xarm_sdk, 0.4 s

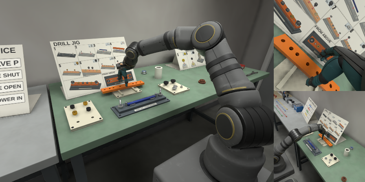R 637 44 51, -1 0 -100, 100 -5 -1, 64, tips 12 1 105, 20 78 106, 6 78 105. Base. Camera -49 383 369, 76 -48 -44, -53 -85 0
arm.set_servo_cartesian([636.6, 44.0, 50.9, -179.5, -0.1, 87.0])
arm.set_gripper_position(672)
arm.move_thumb(12.2, 1.3, 104.7)
arm.move_index(20.3, 77.6, 105.6)
arm.move_middle(5.6, 77.5, 105.4)
base.move(0.0, 0.0, 0.0)

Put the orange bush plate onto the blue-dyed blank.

arm.set_servo_cartesian([637.1, 44.3, 45.8, -179.7, 0.0, 87.0])
arm.set_gripper_position(659)
arm.move_thumb(12.2, 2.8, 104.7)
arm.move_index(20.2, 75.7, 105.5)
arm.move_middle(5.6, 75.1, 105.4)
base.move(0.0, -0.1, 0.0)
